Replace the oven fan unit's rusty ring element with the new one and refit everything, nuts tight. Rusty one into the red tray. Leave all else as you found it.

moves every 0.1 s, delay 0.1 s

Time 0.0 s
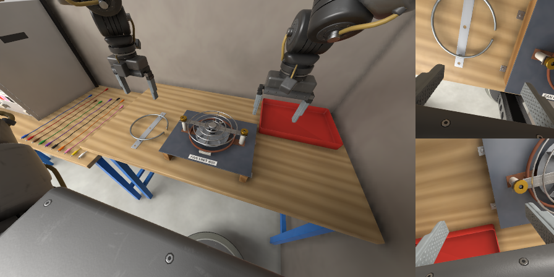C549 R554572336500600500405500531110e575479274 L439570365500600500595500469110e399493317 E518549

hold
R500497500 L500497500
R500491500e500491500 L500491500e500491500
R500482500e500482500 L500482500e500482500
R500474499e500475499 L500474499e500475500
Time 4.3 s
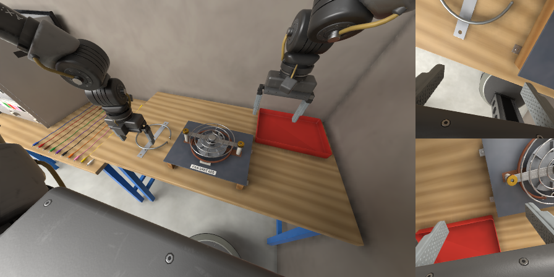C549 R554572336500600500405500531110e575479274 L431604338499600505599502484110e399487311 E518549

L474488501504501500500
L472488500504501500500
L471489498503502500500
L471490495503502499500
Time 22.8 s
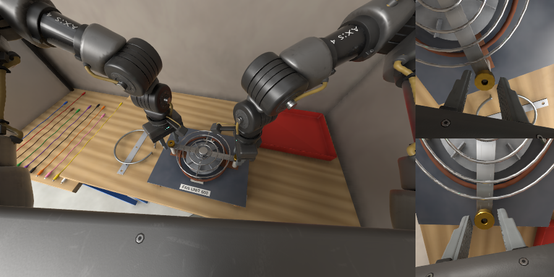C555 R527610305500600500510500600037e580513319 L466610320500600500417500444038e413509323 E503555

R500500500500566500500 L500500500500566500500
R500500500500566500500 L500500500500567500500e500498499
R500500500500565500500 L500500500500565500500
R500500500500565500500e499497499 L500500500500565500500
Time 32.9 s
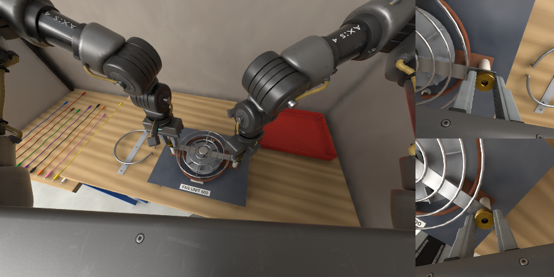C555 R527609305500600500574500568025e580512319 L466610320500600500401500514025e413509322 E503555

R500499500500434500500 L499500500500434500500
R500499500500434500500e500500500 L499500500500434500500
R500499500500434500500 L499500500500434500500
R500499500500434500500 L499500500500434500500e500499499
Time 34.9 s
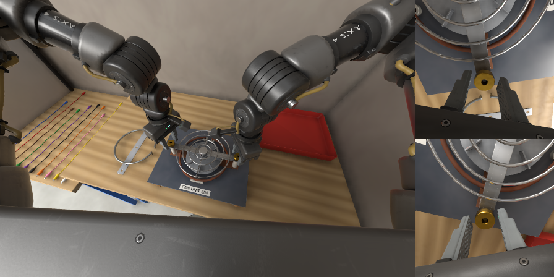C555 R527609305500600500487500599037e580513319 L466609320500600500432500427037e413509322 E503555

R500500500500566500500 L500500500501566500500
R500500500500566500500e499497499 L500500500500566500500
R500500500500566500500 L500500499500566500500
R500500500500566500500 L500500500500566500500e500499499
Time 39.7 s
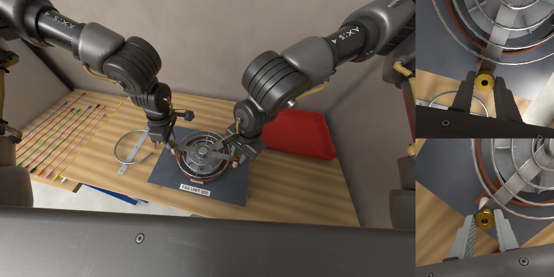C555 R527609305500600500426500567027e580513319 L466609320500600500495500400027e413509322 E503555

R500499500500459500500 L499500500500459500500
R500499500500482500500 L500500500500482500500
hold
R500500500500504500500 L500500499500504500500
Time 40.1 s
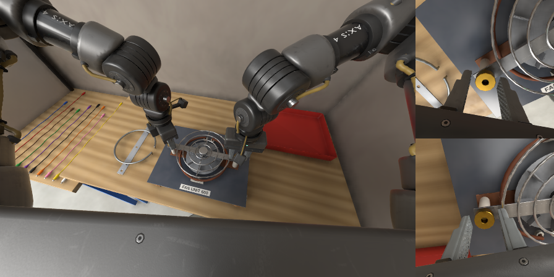C555 R527609305500600500401500514038e580513319 L466609320500600500552500415038e413508322 E503555

R500500500500525500500 L500500499500525500500
R500500500500548500500 L500499500500548500500
R500500499500562500500e498497499 L500499500500562500500e501498499
R500500499500565500500 L500500500500565500500
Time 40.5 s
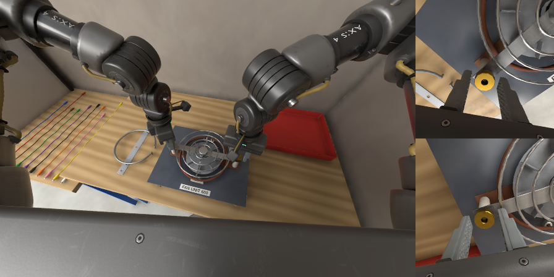C555 R527609305500600500410500544038e580513319 L466609320500600500524500403038e413509322 E503555

R500500500500566500500 L500500500500566501500
R500500500500566500500 L500500500500566501500e501501501
R500500500500565500500e499497499 L500500500500566500500
R500500500500565500500 L500500500500565500500
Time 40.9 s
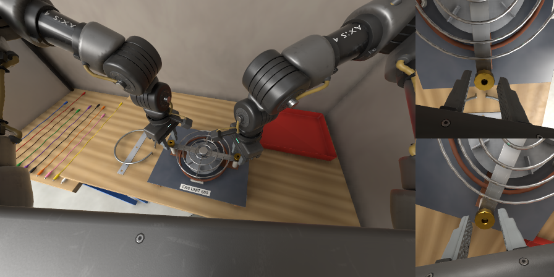C555 R527609305500600500488500599038e580512319 L466609320499600500431499427038e413509322 E503555

R500500500500566500500 L500500500500565500500e500498499
R500500500500566500500 L500499500500565500500
R500500500500566500500e498497499 L500499500500566500500
R500499500500565500500 L500500499500566500500
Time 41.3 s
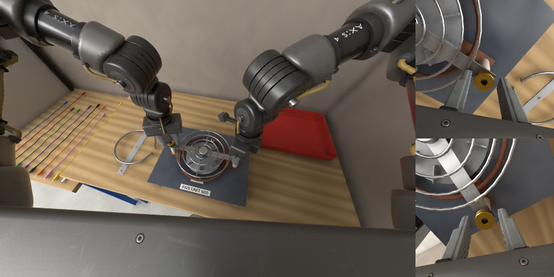C555 R527609305500600500561500579038e580512319 L466609320500600500400500496038e413508322 E503555

R500500500500566500500 L500501499500566500500e500499500
R500500499500566499500 L500500500500566500500
R500500499500565499500 L500499501500565500500
R500499500500565500500e498497499 L500499500500565500500e499499499
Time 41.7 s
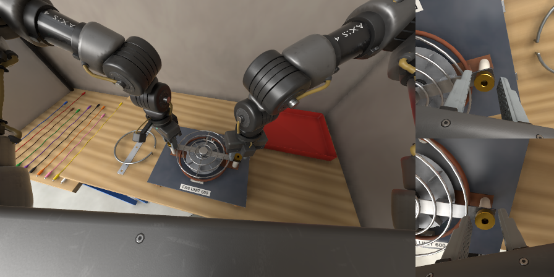C555 R527609305500600500600500502038e580511318 L466609320500600500435500576038e413508322 E503555

R500500500500566500500 L500500499500566500500
R500500500500566500500 L500500500500566500500e501498499
R500500499500565500500 L500500500500566500500
R500500500500565500500e499497499 L500500500500565500500
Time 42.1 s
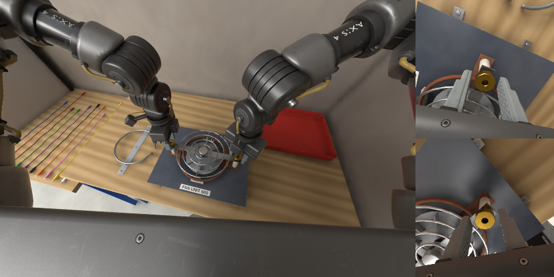C555 R527609305500600500565500424038e579511318 L466609320500600500517500598038e413508322 E503555

R500500500500566500500 L500500500500566500500
R500500500500566500500 L500500500500566500500e501499500
R500500500500566500500 L500500500500565500500
R500500500500562500484 L500500500500561500484
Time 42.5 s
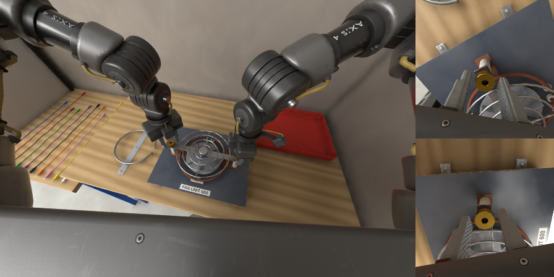C555 R527609305500600500482500402038e579510318 L466609320500600500587500548038e413508322 E503555

R500500500500541500500e500498499 L500500499500541501500
R500500500500518500500 L500500500500519500500
L500500500500504500500
hold
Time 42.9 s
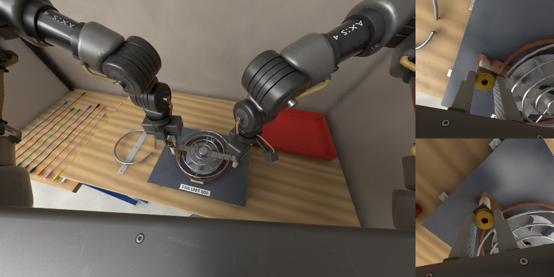C555 R527609305500600500431500428026e579510318 L466609320500600500600500492027e413508322 E503555

hold
R500499500500500500496 L499500500500500500495
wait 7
R500498500500475500500 L499500500500475500500e501497499
R500498500500451500500 L499500500500450500500
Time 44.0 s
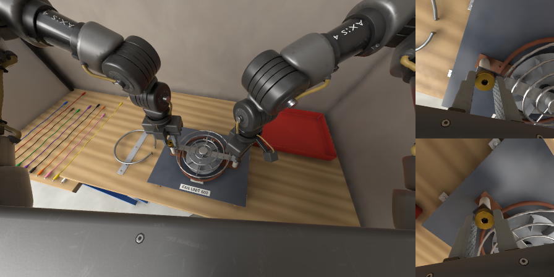C555 R527609305500600500432500427025e579510318 L466609320500600500600500493026e412509322 E503555

R500498500500436500500 L499499500500435500500
R500498500500435500500e501499499 L499499500500433500500e501499500
R500498500500434500500 L499499500500433500500
R500498500500433500500 L499499500500433500500
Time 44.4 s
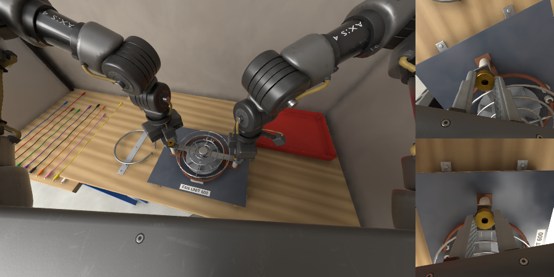C555 R527609305500600500509500400025e579510318 L466609320501600500572500570025e413508322 E503555

R500498500500434500500e502500499 L499499500500434500500e500499499
R500498500500435500500 L499499500500434500500
R500498500500434500500 L499499500500433500500
R500498500500434500500e501499500 L499499500500433500500e500499500
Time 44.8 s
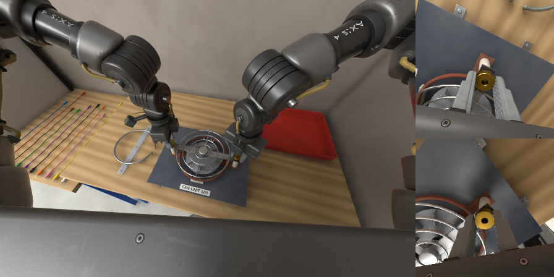C555 R527609305500600500583500444025e579510318 L466609320500600500491500600025e413508322 E503555

R500498500500434500500 L499499500500433500500
R500498500500434500500 L499499500500434500500e501499500
R500498500500435500500 L499499500500434500500
R500498500500434500500e501499499 L499499500500433500500e500498499
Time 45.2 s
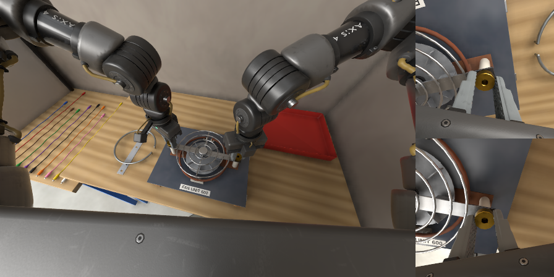C555 R527609305500600500596500529025e579511318 L466609320500600500417500556025e413508322 E503555

R500498500500434500500 L499499500500433499500
R500498500500434501500 L499499500500434500500e500498499
R500498500500434500500 L499499500500433500500
R500498500500434500500e500498499 L499499500500434500500e501498500
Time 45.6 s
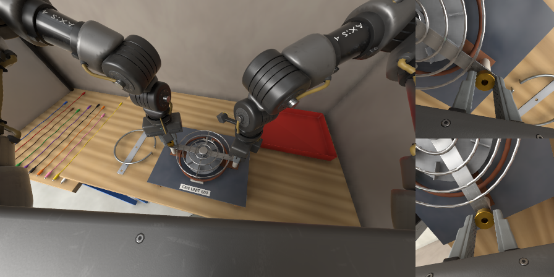C555 R527609305500600500537500593025e580512319 L466609320500600500404500470025e413508322 E503555

R500498500500434500500 L499499500500433500500
R499498500500434500500 L499499500500433500500
R500498500500434500500e501499500 L499499500500434500500e500500499
R500498500500434500500 L500499500500434500500
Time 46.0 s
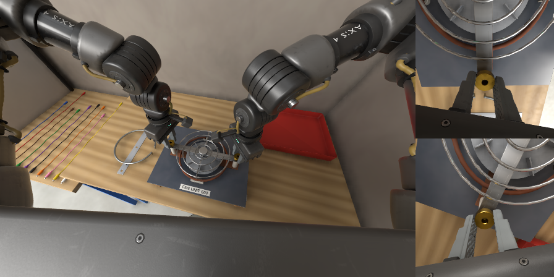C555 R527609305500600500452500588025e580512319 L466609320500600500463500407025e413509322 E503555

R500498500500434500500 L500499500500434500500e501498499
R500498500500434500500 L500499500500434500500
R500499499500433500500e500499500 L500499500500433500500
R500500499500438500500 L500499499500438500500
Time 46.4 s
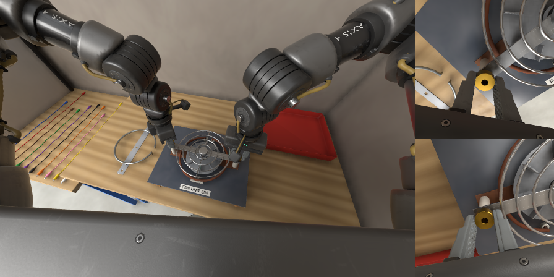C555 R527608305500600500402500518025e580513319 L466609320500600500549500413025e413508322 E503555

R500498500500459500500 L500498500500459500500
R500496500500482500500 L500496500500482500500
L500496500
R500498499
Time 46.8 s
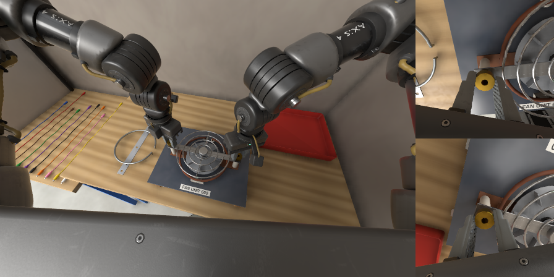C555 R527608305500600500405500470025e581513319 L466608320500600500584500446025e413509322 E503555

hold
hold
hold
R501491501500504500500 L500489501500501500500e498490494
R502483504500509500500 L500479503500505500500e496483489
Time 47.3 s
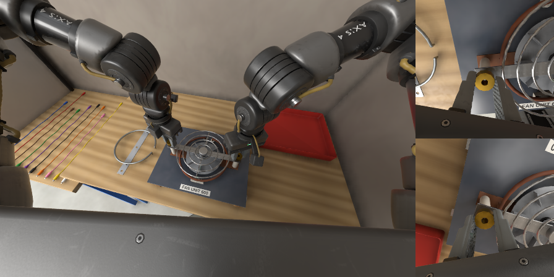C555 R527607305500600500405500470025e581512318 L466608320500600500584500445025e412508322 E503555

R506484510500522500500 L499476513500515500500e494483489
R509492515500535500500 L499484524500528500500e496492494
R513500522500549500500 L498497539500543500500e500502501
R515504527500556500500 L497510549500553500500e505509507
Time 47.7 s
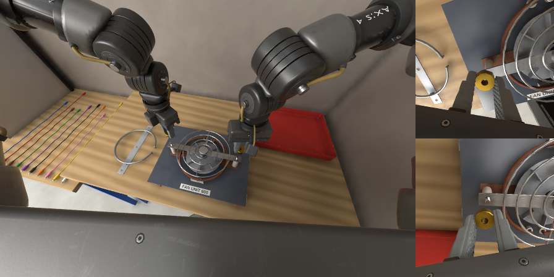C555 R529602310500600500400500505025e585509317 L465600327500600500567500426025e411503319 E503555

R516506528500559500500 L497517553500558500500e510512510
R516506528500561500500 L497520551501558500500e514514511
R515505526500561500500 L498530540502546500500e514520513
R516505526500560500500 L498539527502532500500e512525515
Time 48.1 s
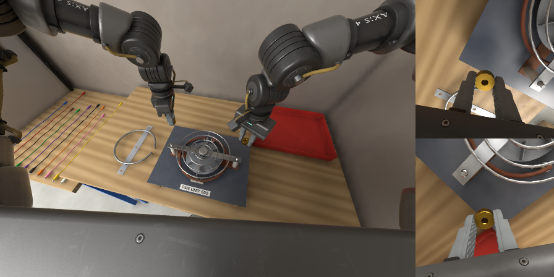C555 R535604320500600500435500576025e591512316 L464607346500600499498499400025e414507322 E503555

R515506525500558500500 L499543514501517500500e507531515
R514510524501554500500 L500538505e500534513
R510522518501541499500 L501526500e497527509
R507533512500528499500 L500515499e498516505
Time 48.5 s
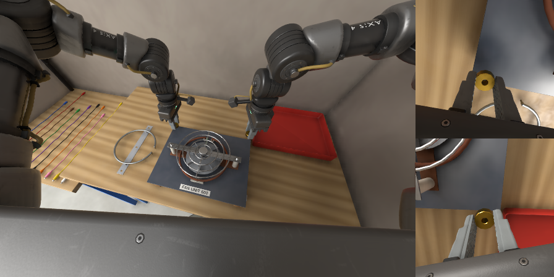C555 R541608330500600500505500600025e597516316 L464622351500600500477500403025e417518327 E503555

R503538505500514500500 Le501506502
R501535502
R500524500
R500514499
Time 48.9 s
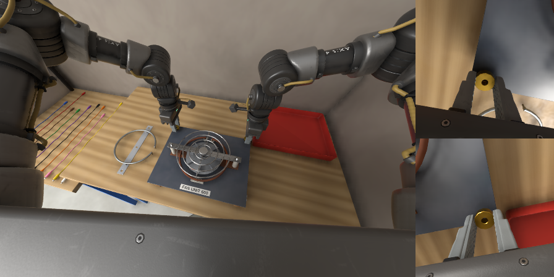C555 R542622332500600500523500597025e597527319 L464625351500600500477500403025e416523329 E503555

R500505500
R500502500500500500515 L500500499500500500515
R500500500
L500500500
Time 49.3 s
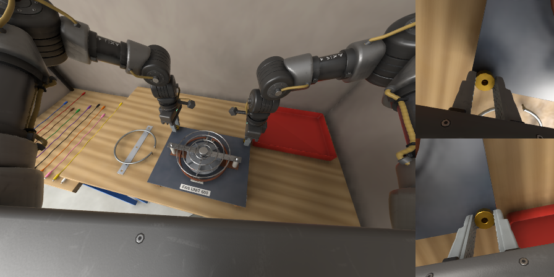C555 R543624332500600500523500597040e597530320 L464625351500600500477500403031e417523329 E503555

hold
hold
hold
R500490499 L499492500500505500500
R499480499500502500500 L499486501500513500500
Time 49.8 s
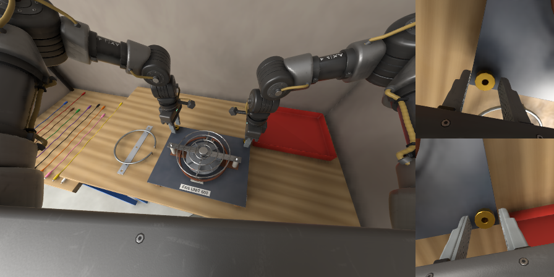C555 R543624332500600500523500597040e596530320 L464625351500600500477500403040e416523329 E503555

R492469497501508500500 L497485503500528500500
R484466492500516500504e486472496 L495490504500542500500
R469472487500528500500e474474500 L493492506500553500500e496493497
R458481482500540500500e463483505 L492492507500559500500e494497497
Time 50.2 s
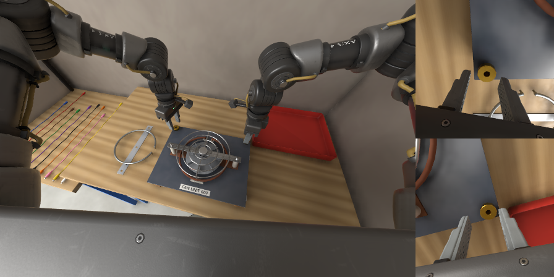C555 R540614331500600500533500595040e595522319 L462620352500600500446500416040e416518327 E503555

R451488479500546500500e456488506 L491492508500562500500e494496497
R449489478500549500500e451484503 L491492509500563500500e494497497
R450490478500550500500e450486502 L492491507500563500500e496495497
R451491478500550500500e452493501 L493491507500563500500e495498498
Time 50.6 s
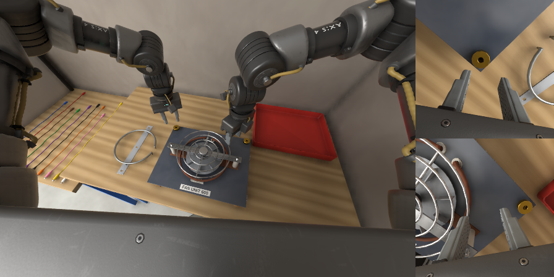C555 R522608323500600500579500562044e579515320 L460617355500600500402500482040e414517326 E503555

R451491479499549501500e454498501 L493491507500564500500e497495497
R454492480499546501500 L493492508500564500500e495499498
R463493484500537500500 L492492508501563500500e496496497
R474495488500526500500e473496495 L492492507501563500500e495499498
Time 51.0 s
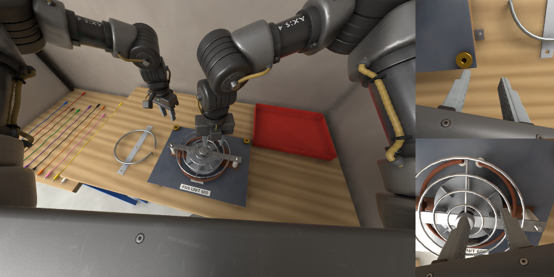C555 R503604315500600500600500501044e561513320 L457614358500600500422500562040e412515325 E503555

R486497494500514500500e486494496 L492491507500563500500e497496498
L493491507500563501500e496499499
L493492508500562501500e498496498
L494493507500559500500e497500499
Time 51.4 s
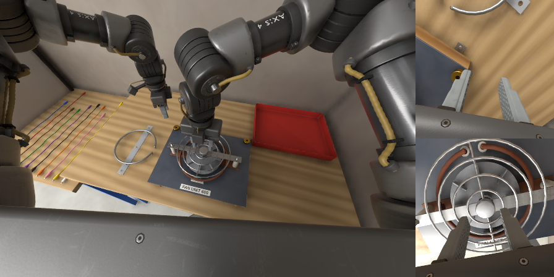C555 R496603312500600500597500477044e553512319 L454610361500600500495500600040e411514324 E503555

L495494506500549500500e497498498
L495496504500535500500
L497497502500519500500
hold
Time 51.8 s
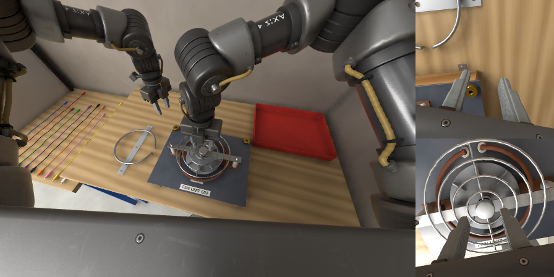C555 R496603312500600500597500477044e553512319 L451608363500600500558500582040e410514324 E503555

hold
L500500500500500500500
hold
hold
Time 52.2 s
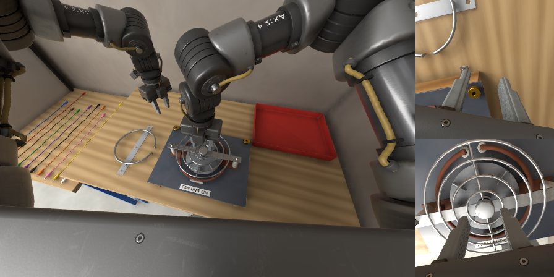C555 R496603312500600500597500477044e553512319 L451608363500600500563500578040e410513323 E503555

hold
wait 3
R500509500500501500500
R501517500
R501519500
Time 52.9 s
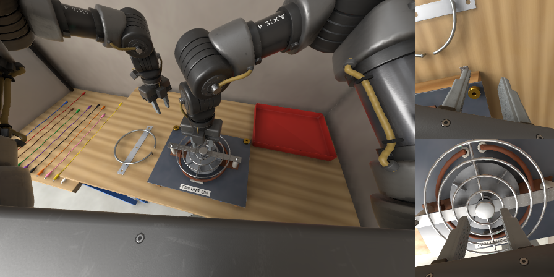C555 R496604313500600500597500477044e553513319 L451608364500600500563500578040e410513324 E503555

R501515500
R500508500
R500503499500500500476
hold
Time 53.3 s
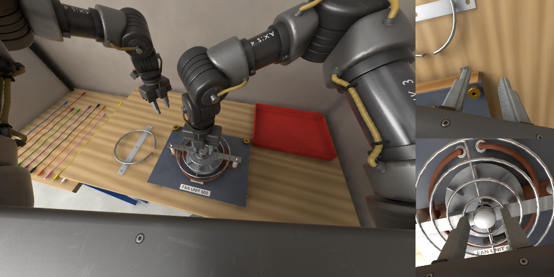C555 R497610312500600500597500476044e552517321 L451608363500600500563500578040e410513323 E503555

R500500500
hold
hold
hold
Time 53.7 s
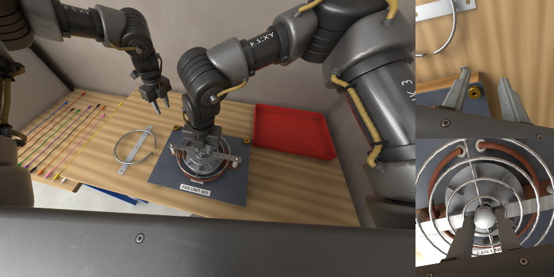C555 R496610312500600500597500476030e552517321 L451608364500600500563500578040e410513324 E503555

hold
R500489500
R501477503
R504471512
R508475524
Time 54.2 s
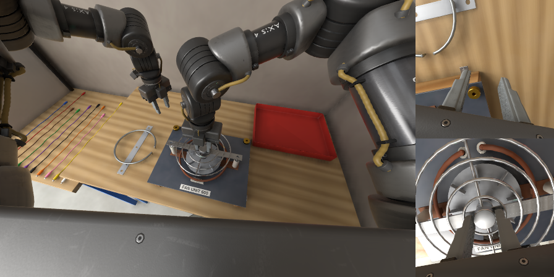C555 R497605313500600500597500476030e553515320 L451608363500600500563500578040e410513323 E503555

R513488538
R516500551
R518509557
R518510559e507508504
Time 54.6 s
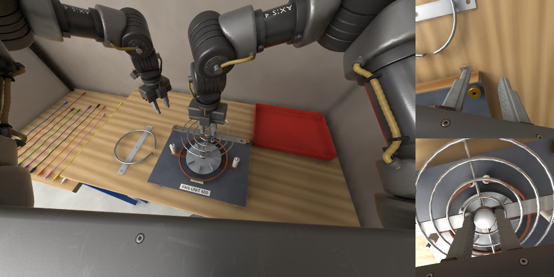C555 R502601329500600499597499476030e559512320 L451608364500600500563500578040e410513324 E503555

R518510558e502508503
R518510558e497510503 L502500498500501500500
R518510558e492513504 L508500491500505500500
R518511558e486515504 L515500483500509500500
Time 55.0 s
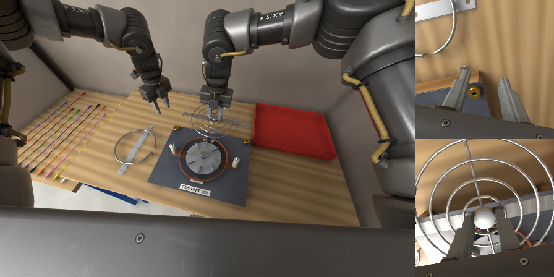C555 R509605352500600499597500476030e560516321 L451608363500600500564500577040e410513324 E503555

R517513556e480519504 L525501471500515500500
R516518552e475526504 L534502461500520500500
R511530538e479533505 L539502455500524500500
R507543523e487538506 L540503455500524500500
